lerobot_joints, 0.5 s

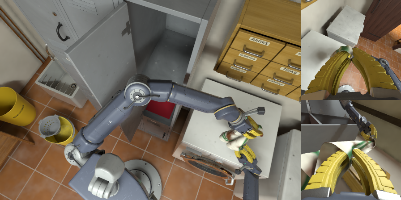R joints 49 57 -73 70 -4 117 115, 577 -400 1132, 9 68 73, -2 -73 68, 0. L joints 132 -12 -117 71 -32 28 -174, 580 -372 1359, 24 -78 -58, -75 -53 40, 0. Camera 131 -128 2229, 31 25 -92, 60 -80 -1
{"right_j1.pos": 49.0, "right_j2.pos": 57.4, "right_j3.pos": -72.9, "right_j4.pos": 69.7, "right_j5.pos": -3.9, "right_j6.pos": 117.1, "right_j7.pos": 114.7, "right_grip.pos": 0, "left_j1.pos": 131.9, "left_j2.pos": -12.2, "left_j3.pos": -116.6, "left_j4.pos": 70.6, "left_j5.pos": -32.0, "left_j6.pos": 27.6, "left_j7.pos": -173.6, "left_grip.pos": 0}

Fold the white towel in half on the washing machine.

{"right_j1.pos": 49.6, "right_j2.pos": 57.8, "right_j3.pos": -72.0, "right_j4.pos": 67.7, "right_j5.pos": -6.7, "right_j6.pos": 117.3, "right_j7.pos": 112.4, "right_grip.pos": 0, "left_j1.pos": 131.7, "left_j2.pos": -10.8, "left_j3.pos": -115.8, "left_j4.pos": 74.3, "left_j5.pos": -37.9, "left_j6.pos": 23.2, "left_j7.pos": -164.5, "left_grip.pos": 0}
